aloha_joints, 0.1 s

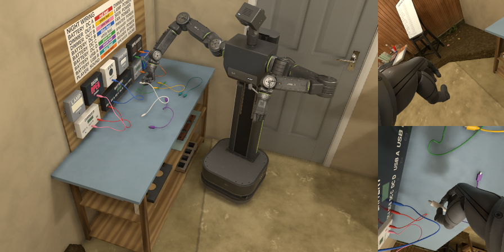R joints 49 113 -84 106 121 -22 153, 373 -572 923, 95 2 -31, -31 8 -95, 0, tips 14 30 90, 15 47 92, 6 38 53, -9 35 47, -18 35 43. L joints 111 68 -100 130 66 -81 87, 471 239 1062, 5 -13 -99, -94 -35 0, 12, tips 14 -22 91, 14 -57 91, 5 -36 62, -8 -34 56, -18 -33 50. Torso joints 710. Base. Camera 1777 682 2120, -65 -41 -64, -55 83 3
[1.937, 1.185, -1.738, 2.271, 1.157, -1.412, 1.515, 0.14, 0.014, -0.022, 0.091, 0.014, -0.057, 0.091, 0.005, -0.036, 0.062, -0.008, -0.034, 0.056, -0.018, -0.033, 0.050, 0.854, 1.976, -1.466, 1.844, 2.116, -0.391, 2.678, 0.00, 0.014, 0.030, 0.090, 0.015, 0.047, 0.092, 0.006, 0.038, 0.053, -0.009, 0.035, 0.047, -0.018, 0.035, 0.043, 0.710, 0.000, 0.000, 0.000]

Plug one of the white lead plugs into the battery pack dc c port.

[1.937, 1.185, -1.739, 2.271, 1.157, -1.412, 1.515, 0.14, 0.014, -0.022, 0.091, 0.014, -0.057, 0.091, 0.005, -0.036, 0.062, -0.008, -0.034, 0.056, -0.018, -0.033, 0.050, 0.503, 1.857, -1.227, 1.791, 2.014, -0.095, 2.934, 0.00, 0.018, 0.054, 0.074, 0.022, 0.024, 0.073, 0.006, 0.038, 0.053, -0.009, 0.035, 0.047, -0.018, 0.035, 0.042, 0.711, 0.000, 0.000, 0.000]
